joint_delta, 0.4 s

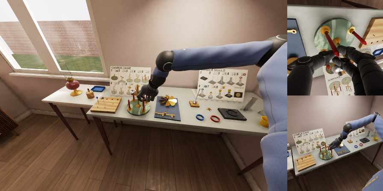R joints 111 42 -100 130 -69 -15 105, 713 -89 948, 49 21 -84, 21 91 35, 0, tips 0 -12 176, 15 14 179, -15 3 175. Torso joints 542. Base. Head -7 34. Camera 143 -16 1375, 82 -10 -57, -12 -99 0

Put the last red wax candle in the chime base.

R484519504500523498485500t500511495i500484493m500499500 B500500500
